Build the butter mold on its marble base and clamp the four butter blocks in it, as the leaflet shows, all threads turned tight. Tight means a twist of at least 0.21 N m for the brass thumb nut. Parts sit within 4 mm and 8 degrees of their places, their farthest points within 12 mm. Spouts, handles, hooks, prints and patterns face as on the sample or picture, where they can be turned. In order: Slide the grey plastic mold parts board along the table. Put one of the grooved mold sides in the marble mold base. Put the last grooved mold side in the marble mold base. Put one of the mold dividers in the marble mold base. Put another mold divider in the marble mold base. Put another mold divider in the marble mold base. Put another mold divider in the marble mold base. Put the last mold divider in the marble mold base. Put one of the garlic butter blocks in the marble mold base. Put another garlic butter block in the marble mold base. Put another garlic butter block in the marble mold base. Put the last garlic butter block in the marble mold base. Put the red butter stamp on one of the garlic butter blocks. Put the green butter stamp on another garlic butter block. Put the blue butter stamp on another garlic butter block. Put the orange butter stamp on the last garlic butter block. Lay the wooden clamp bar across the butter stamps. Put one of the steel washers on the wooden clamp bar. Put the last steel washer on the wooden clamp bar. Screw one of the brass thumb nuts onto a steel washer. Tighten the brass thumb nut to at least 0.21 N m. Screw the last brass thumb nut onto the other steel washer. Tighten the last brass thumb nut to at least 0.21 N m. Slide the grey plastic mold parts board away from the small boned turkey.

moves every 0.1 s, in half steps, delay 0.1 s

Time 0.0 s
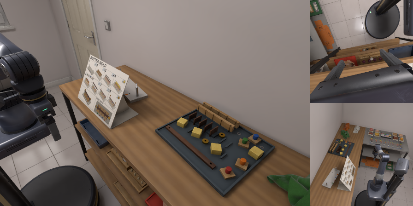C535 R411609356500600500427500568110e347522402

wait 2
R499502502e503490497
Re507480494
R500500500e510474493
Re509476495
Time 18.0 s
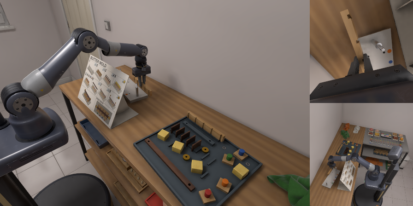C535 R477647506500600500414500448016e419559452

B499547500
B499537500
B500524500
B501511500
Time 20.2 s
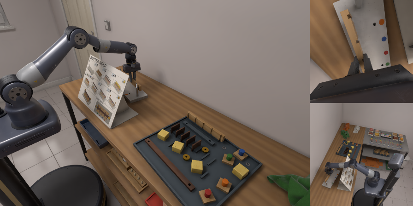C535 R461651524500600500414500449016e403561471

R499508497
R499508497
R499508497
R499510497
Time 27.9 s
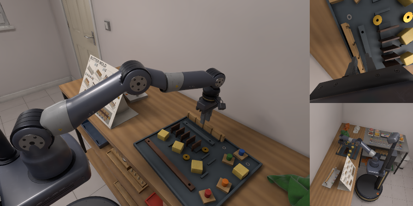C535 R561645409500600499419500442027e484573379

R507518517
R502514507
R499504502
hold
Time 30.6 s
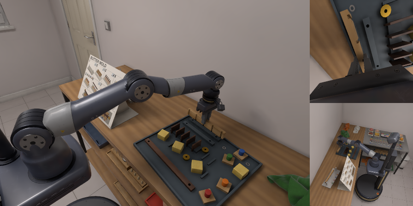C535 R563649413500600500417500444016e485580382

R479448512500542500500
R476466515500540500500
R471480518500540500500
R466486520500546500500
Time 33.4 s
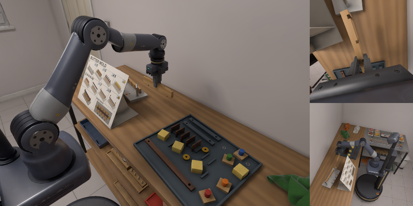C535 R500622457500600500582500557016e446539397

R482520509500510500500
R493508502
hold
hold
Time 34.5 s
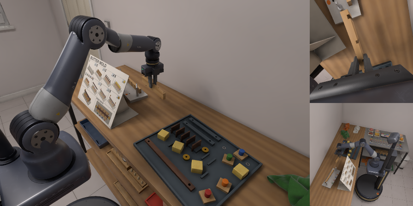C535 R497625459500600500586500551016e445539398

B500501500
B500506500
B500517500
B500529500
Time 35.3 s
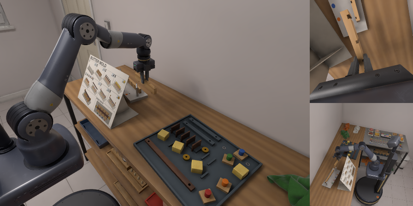C535 R484625474500600500586500551016e434539411

B500565500
B500564500
B500562500
B500557500
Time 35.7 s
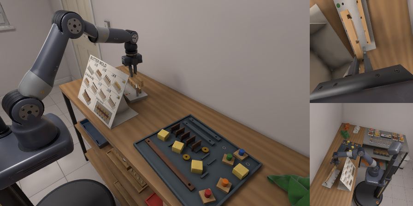C535 R465625495500600500586500551016e415539432

B500551501
B500543501
B500533500
B500521499
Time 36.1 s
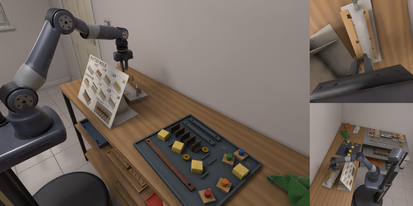C535 R451625511501600500586500551016e400539449

B500509500
hold
hold
hold
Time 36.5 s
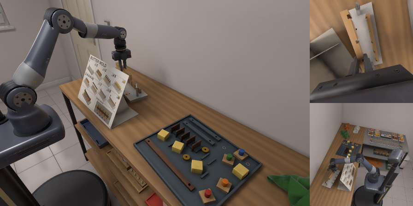C535 R449625514500600500586500551016e397539453

hold
R499510497
R499526497
R497552501
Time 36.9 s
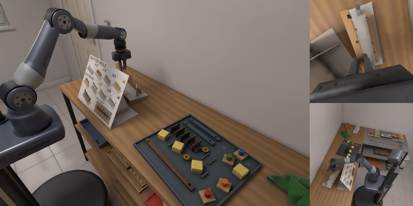C535 R448627514500600500586500551016e397539453

R496572505
R494582506
R494576504
R497556501
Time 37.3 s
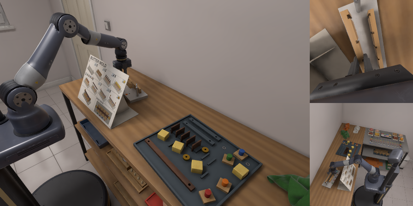C535 R448645516500600500586500552016e400546458

R498534499
R499514497
R499504497
hold
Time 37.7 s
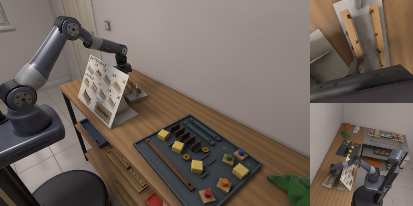C535 R447650516500600500586500552016e401548460

hold
R499500497
R499504497
R499508497
R499508497
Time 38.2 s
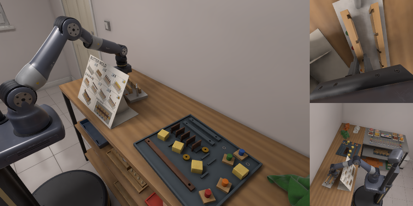C535 R447651516500600500586500551016e401549460

R501508498
R501508498
R499508497
R499508497
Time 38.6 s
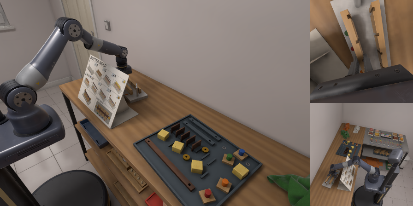C535 R447653516500600500586500551016e402550460

R499510497
R499512496
R499512496
R501512496
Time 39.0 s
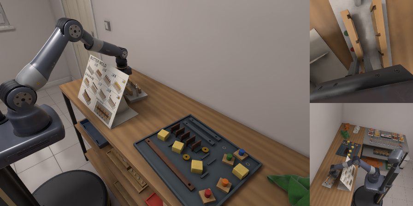C535 R447655516500600500586500552016e402550461

R501514496498500499500
R499512497
hold
hold
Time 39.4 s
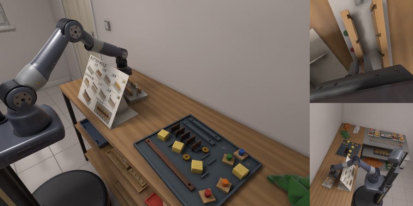C535 R447656516500600500586500551016e402551461

R501498498500500500500
hold
hold
hold
R499498497
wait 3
R499498497500500500510
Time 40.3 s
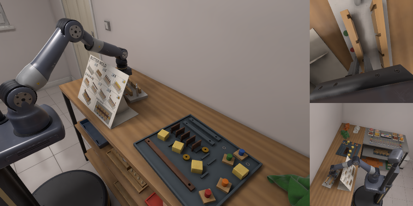C535 R447656516500600500586500551016e402551461

R499498497500500500508
hold
hold
R501494498
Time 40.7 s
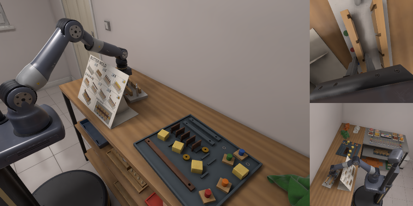C535 R447656516500600500586500551024e402551461

R501478498
R502456494
R513436479500496500500
R526424460500490500500
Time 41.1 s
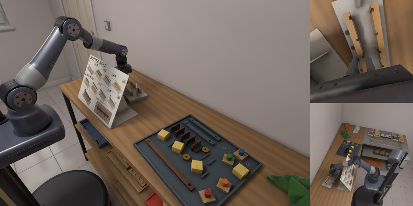C535 R448649515500600500586500552024e401549460

R546428433500480500500
R559438412498468499500
R570450399498458499500
R570460397499454497500
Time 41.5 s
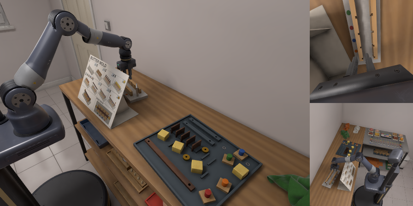C535 R461634497501600499571500570024e403539446

R573468396499454497500
R573472396498454499500
R574476394499452497500
R573478396499452497500
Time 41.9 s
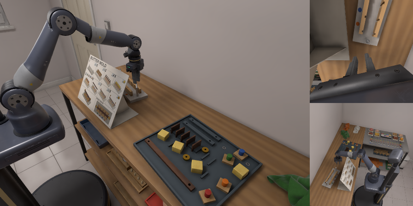C535 R475628477502600499547500589024e407537438

R573480396497452497500
R576482395499452497500
R573484396499452497500
R574488394499452497500
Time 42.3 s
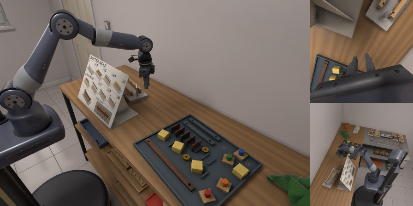C535 R492624454504600500512500599024e414538427

R573494396499454497500
R574502398499454496500
R574514398501452496500
R574528400501452498500
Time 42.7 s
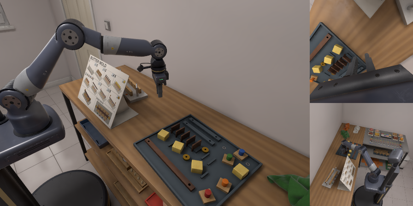C535 R509624432505600501476500597024e423545418

R569550409499454497500
R562570422499458497500
R546584446501470498500
R527586471501482498500
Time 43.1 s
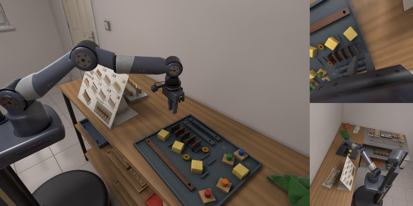C535 R523636413505600503447500585024e436562408

R512568489
R503544497499498497500
R500518500
hold
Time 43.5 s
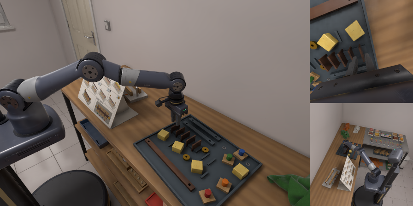C535 R526650410505600504442500581024e440573406

hold
R496498499
hold
R498500499500500500492
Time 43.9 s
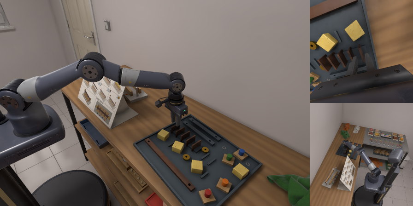C535 R526650411506600503442501581024e440573406

R499508502500498500500
R499518502
R499522502
R497522501
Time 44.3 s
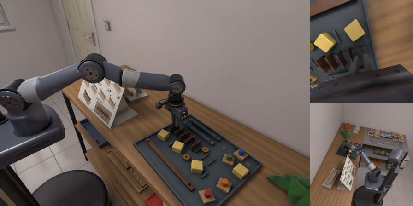C535 R526653411506600503441500581016e441574406

R498518499
R498514499
hold
hold
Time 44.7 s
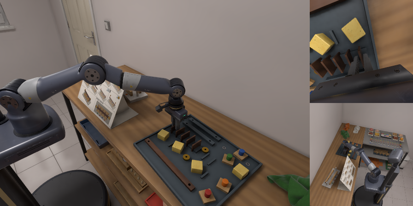C535 R527657411505600503441500581016e442577406

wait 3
R497498501
hold
hold
R497496501500500500484
hold
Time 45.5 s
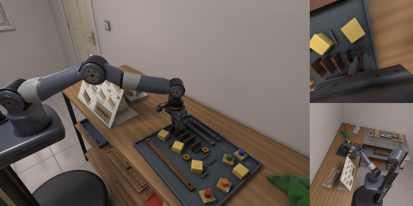C535 R526657411506600503441500581015e442577406

hold
hold
hold
R498492499
R498480499
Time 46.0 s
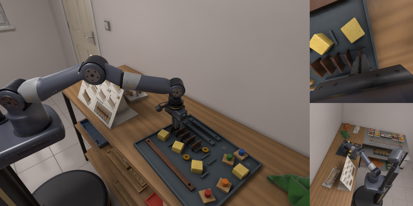C535 R526656411505600503441500581005e442577406

R496460501
R495442503
R489420515
R479400531500502500500
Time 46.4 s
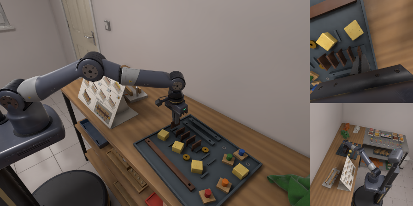C535 R526644413506600504441500581005e439570407

R463396553
R448410573
R438432591500502500500
R433450600
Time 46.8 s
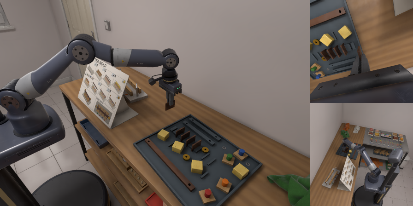C535 R517627425506600503442501582005e433557412

R431468604502502501500
R428480607
R428492607500502500500
R428498607
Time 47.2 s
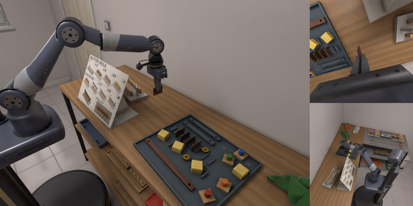C535 R502621448506600504444501583005e421544422

R426504608499502502500
R426510606
R428514609502502501500
R428514607
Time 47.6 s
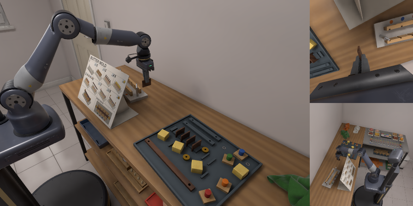C535 R487623472506600503445501583005e413539432

R429514605502502501500
R429514605502504501500
R429516605
R428518607500502500500
